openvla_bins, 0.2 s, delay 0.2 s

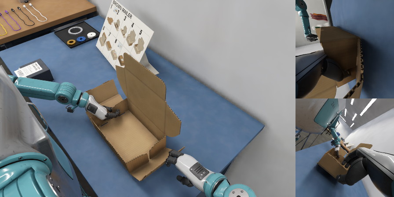R 81 214 663, -28 33 90, -54 -83 14, 35, tips 15 22 124, 21 72 125, 4 72 125. L -140 58 977, 65 3 76, -61 -58 54, 0, tips 17 -38 124, 20 -50 125, 7 -50 125. Base. Camera 1597, 0 -68 -73

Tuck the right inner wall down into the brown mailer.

127 138 140 134 125 131 93 128 128 128 128 128 128 128 128 128 128 128 128 128 128 128 0 128 128 128 128 128 128 128 128 128 128 128 128
